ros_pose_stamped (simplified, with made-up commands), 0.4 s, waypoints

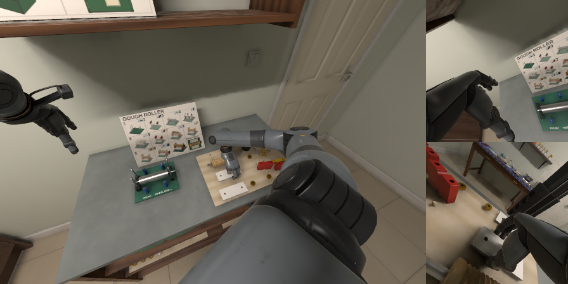R 375 -429 26, 0 0 -100, -94 33 0, 50, tips 16 14 124, 27 80 125, 6 80 124, -13 41 58. L 604 58 430, 0 0 -100, -100 0 0, 96, tips 17 13 122, 29 -106 123, 6 -107 125, -18 -107 121. Base. Head -41 45. Camera 111 -53 713, 53 -46 -71, -66 -75 0
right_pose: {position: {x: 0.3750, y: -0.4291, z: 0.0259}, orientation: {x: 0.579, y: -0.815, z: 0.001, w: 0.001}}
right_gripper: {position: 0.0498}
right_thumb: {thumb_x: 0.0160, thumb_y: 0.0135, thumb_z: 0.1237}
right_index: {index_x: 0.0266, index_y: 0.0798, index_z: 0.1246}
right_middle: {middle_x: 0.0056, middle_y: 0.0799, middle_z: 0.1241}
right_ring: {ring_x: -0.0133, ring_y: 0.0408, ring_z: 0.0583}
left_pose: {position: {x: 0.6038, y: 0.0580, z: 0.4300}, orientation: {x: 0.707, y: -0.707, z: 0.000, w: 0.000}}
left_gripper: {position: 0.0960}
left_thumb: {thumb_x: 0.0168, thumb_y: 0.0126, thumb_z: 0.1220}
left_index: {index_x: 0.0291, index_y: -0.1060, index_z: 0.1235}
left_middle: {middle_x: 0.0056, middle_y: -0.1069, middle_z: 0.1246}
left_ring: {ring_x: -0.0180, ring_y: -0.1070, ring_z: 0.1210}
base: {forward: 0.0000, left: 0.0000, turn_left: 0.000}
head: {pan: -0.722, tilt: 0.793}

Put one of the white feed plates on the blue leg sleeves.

right_pose: {position: {x: 0.3844, y: -0.4137, z: 0.0978}, orientation: {x: 0.579, y: -0.815, z: 0.002, w: 0.001}}
right_gripper: {position: 0.0354}
right_thumb: {thumb_x: 0.0192, thumb_y: 0.0470, thumb_z: 0.1156}
right_index: {index_x: 0.0246, index_y: 0.0592, index_z: 0.1207}
right_middle: {middle_x: 0.0056, middle_y: 0.0653, middle_z: 0.1203}
right_ring: {ring_x: -0.0133, ring_y: 0.0416, ring_z: 0.0575}
left_pose: {position: {x: 0.6038, y: 0.0578, z: 0.4302}, orientation: {x: 0.707, y: -0.707, z: 0.000, w: 0.000}}
head: {pan: -0.719, tilt: 0.793}
